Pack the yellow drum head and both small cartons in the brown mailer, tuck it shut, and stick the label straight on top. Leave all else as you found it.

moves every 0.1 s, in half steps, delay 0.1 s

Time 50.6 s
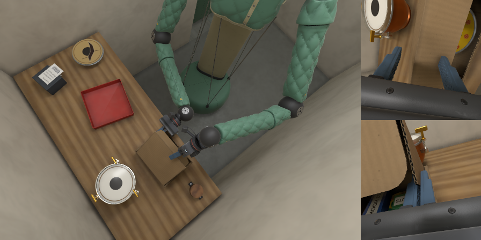C573 R488770305421510439439503579002e497767459 L515751281440576475560564548064e660736341

L486510492501502496476
L491508496
L494504498500500500500
hold
hold
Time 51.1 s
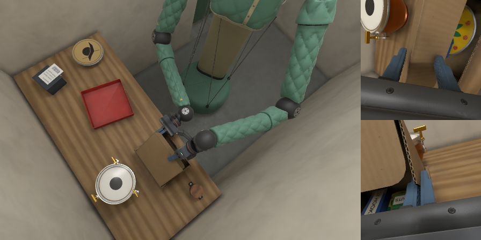C573 R487770305420511441440502580002e497767459 L513753279442578477562561549041e658736340

L498500499499500502479
hold
R501498503498498499500 L499508502
hold
L499508502501500498500
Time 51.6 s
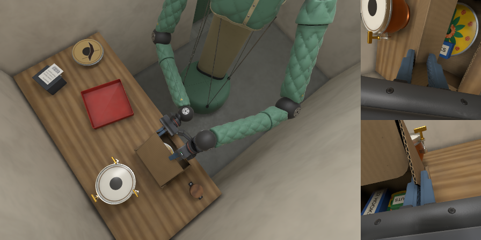C573 R488770305421509440440501580002e497767459 L512752279441577476561562549023e658736340

R502498501 L499508502501500498496
hold
hold
R502498501498498499514
L501504503
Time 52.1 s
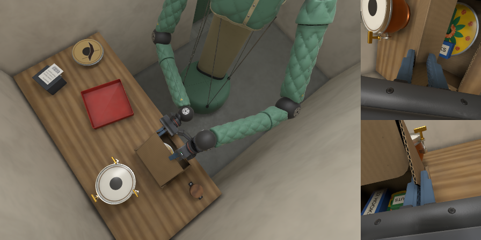C573 R488770305420509440440501580003e497767459 L512752279441577476562562548022e658736340

L500500504500500500500
R500502504 L499496502
R503500508
R522498521
R544496536
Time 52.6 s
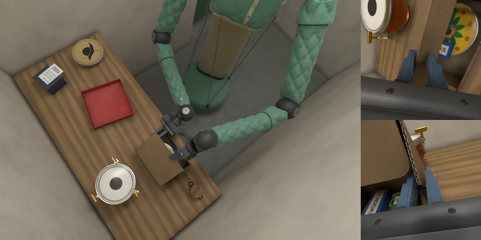C573 R490770306421509439439502579016e497767460 L512752279441577476562562549021e658736340

R563494548
R564492552501500498497
R537492555505500491500 L504504506497500503500
R500492551512500485500 L509512510492500510500
R467488537516500480500 L518530515487500518500e547530535
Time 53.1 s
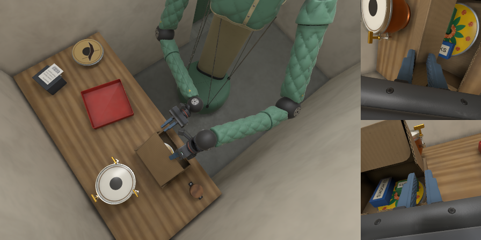C573 R500768319422516440439503579013e501770470 L513753280439575475560565547021e660737342

R452484518516502480500 L524544520481500527500
R450482496516502480500 L526552521477500532500
R452480480517500479500 L527558519474500533500
R467484474516500480500 L521558517474500533500
R482492474516500480500 L518562515476500534500
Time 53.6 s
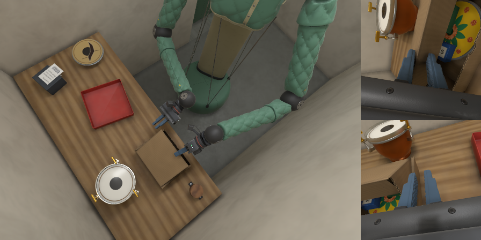C573 R488763318427539444440502580013e497769467 L519765284422550462540586532021e675749359

R509508460517500479500 L513558511477500532500
R530516445517502479500 L510548508481500527500
R544522435518502481500 L506532507487500517496
R543522439515500482500 L503514503495500507509
R534526455509500486500
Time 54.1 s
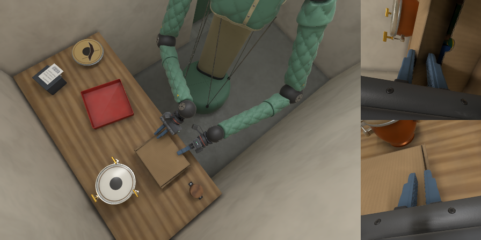C573 R495767303435559452441500581013e506767449 L521774286414528457522596519020e679755369

R526528478 L499498502500500500510
R515522493 L499494502
R506514500 L497492501
L499490502
L504492506
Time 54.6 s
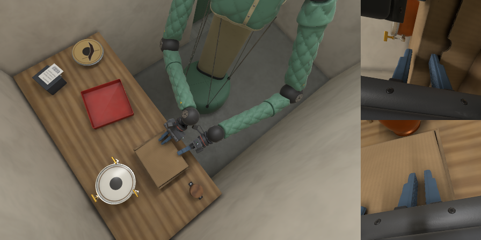C573 R499772300436561453441500581013e509767446 L522773286414529457522596519030e679755369

L521490512e520496503
R499504504 L537488521e537494510
R500504504 L548484525e548494514
R500508504 L549482527e550494515
R502520505 L546482520e546490509
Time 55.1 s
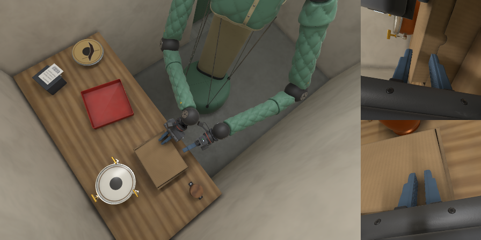C573 R499773300437562453441500581013e509767446 L531770290414529457522596519030e689754373

R502528505 L537482510e536486501
R503532503 L535482503e534484496
R501530503 L531484503e530486494
R499524502 L520490503e519490496
R499516502 Le506496496
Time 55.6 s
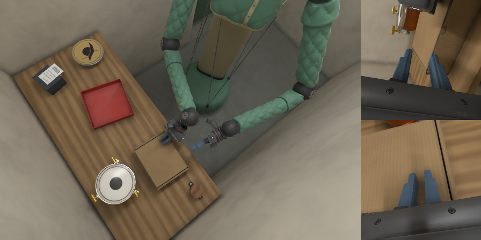C573 R499780301436562453441500581013e510768448 L540766291414528457522596519030e698751373

hold
hold
hold
R497488503
R493472506
R479460516494502493500
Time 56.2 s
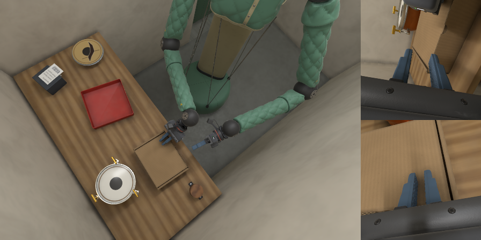C573 R499778301436562453441500581013e509768448 L540766291414528457522596519030e698751373

R460458532490506488500e490504526 L499498502501500498484
R436460548487508484500e480506546 L497498501506498500500
R423464561487508482533e470506555 L493498497512498502500
R417468567488506480500e464504561 L488498493522498504500
R414472568489506479500e466502562 L484494485530496505500
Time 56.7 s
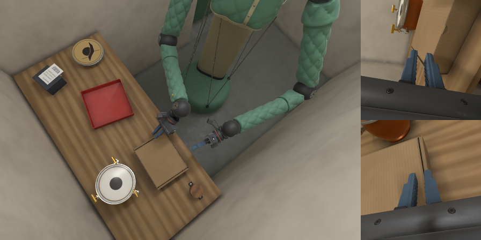C573 R485768311442565451446515583017e503769460 L539765290414530458521594526014e697751371

R417476567489508479500 L481492482535496505500
R415480570491508477500 L479492481536496505500
R415480570491508479500e470498555 L477494481537496504500e473482458
R413482572491510479500e475498555 L476494478537496504500e470482456
R415486572493510478500e476496551 L475492475538498502500e466482459
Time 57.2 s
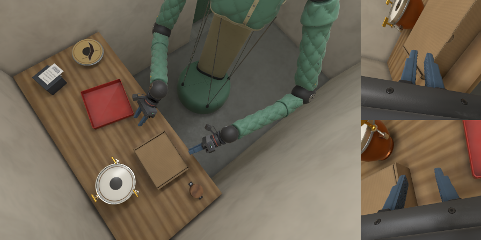C573 R463762329452571448456532584046e495769476 L533764285414539466516582555014e690747363

R413488572493510478500e474492550 L475496475538498502500e461486462
R415490572493512480500e477492549 L474494473539498500500
R415492572492512482500e480494548 L470494471537498499500
R415494572492512482500e484494547 L467494468537500497500
R414496574492514482500e485492544 L467496468538502495500
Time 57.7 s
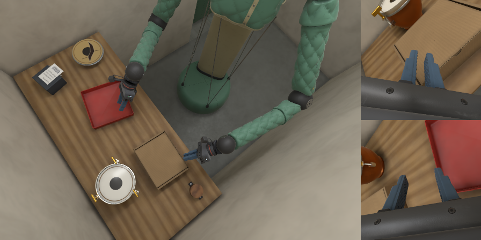C573 R441759347461575447472545585046e490767490 L526762278415548480514559580014e679743353

R413500576492516482500e487492544 L465494463537506493500
R416502573491514484500e491494541 L463498462535510492500
R416506575490516486500e495494541 L460496459533512491500
R414506574488516487500e498494538 L460500459530516488500
R416510575488518487500e504496536 L460502459527522487500
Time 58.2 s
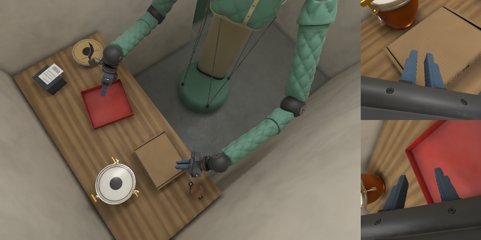C573 R418760366465577446491555583046e488765502 L516762268418556504524529593014e660735339

R416512575485518488500e507498533 L462504460525524486500
R416514575485520490500e512500530 L465506463520528486500
R415516577481520493500e515502527 L468506466516530487500
R418518574481520495500e520504525 L473506470511532487500
R418520576477520498500e524506520 L478506474509532486500
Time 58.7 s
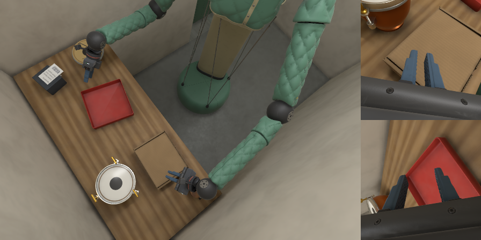C573 R395763385463572441510566574046e491765511 L506763257430562534549507587014e630718327

R419522572477522500500e527506514 L486504482506524490500
R418526574474522501500e530508511 L493502491503516493500
R421522572471522504500e528508506 L501502496501508496500
R420524574470522506500e526508504
R421526572470522506500e520506499
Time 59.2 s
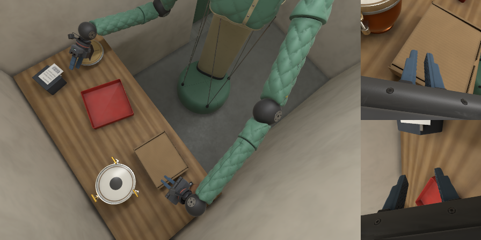C573 R373770405451557433523582553046e499767515 L503764254440564548563499578014e613706324

R427524568473522504500e511504498
R440520556478516502500e503502499
R462512537485510501500e496500499
R483506517492504499500
hold
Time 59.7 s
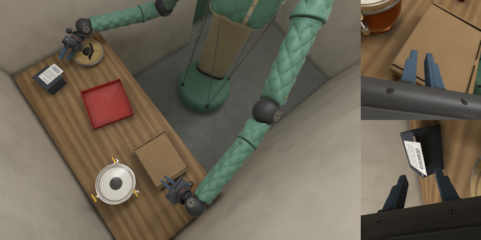C573 R358775418441542431527591533046e500767517 L503764254441564548563499578014e613706324

hold
R504498500
hold
hold
L506498502
R504498500
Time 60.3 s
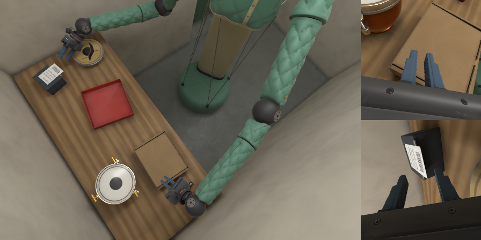C573 R357775419441542431527591532046e500767517 L503764254441564548563499578014e613706324

hold
R503498499
R502498501
hold
R499502497
R494510489
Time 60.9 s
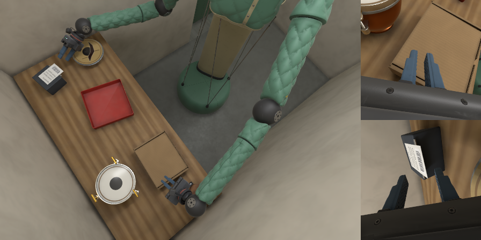C573 R358775418441542431527591532046e499767516 L503764254441564548563499578014e614706324

R483514478 L504500501
R474516467e472498461
R471514463e470498456
R474512467e472498461
R480506475e475496471
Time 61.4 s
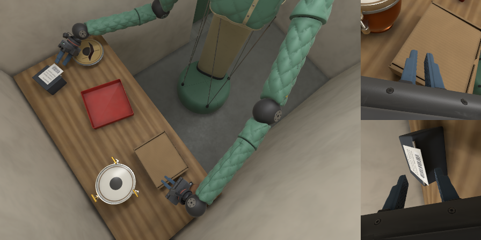C573 R352779411441542431527591532046e493766509 L503764253441564548563499578014e614706324

R484502479e478496474
R490500486e484496481
Re492498488
hold
R502498501500500500460
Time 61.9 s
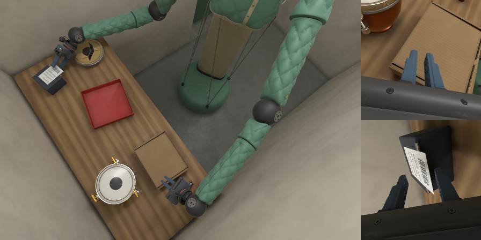C573 R348780407441542431527591532046e490766506 L503764253441564548563499578014e614706324

R502500501500500500460
R502500501500500500460
R502500501500500500468
hold
hold
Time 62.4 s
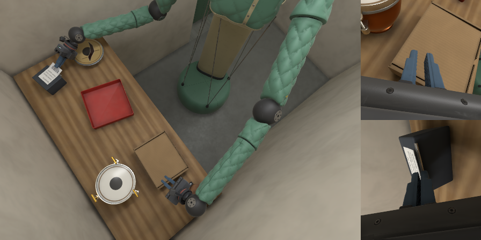C573 R348780407442543431528591532000e490766506 L503764254441564548563499578014e614706324

hold
hold
R503484503
R505464504
R508442507e499500497
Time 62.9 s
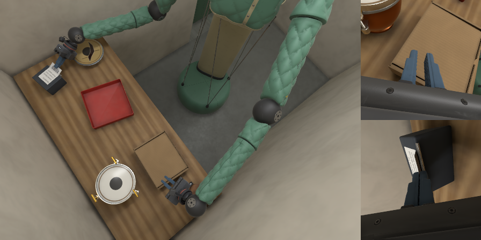C573 R348778407442542431527591532000e490765506 L503764253441564548563499578014e614706324

R510434508e498500495
R511434504e496500494
R519436496503500497500e494500489
R542442480511502489500e498502478
R564448462519500484500e496502466
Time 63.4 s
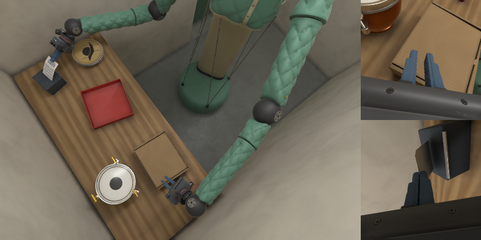C573 R351762407442545432529589534000e490766505 L503764253441564548563499578014e614706324

R582452448523500479500e492502460
R590458444524500477500e486500458
R593462441524500477500e483498455
R593466441524498477500e480496452
R594470440522498481500e481496448
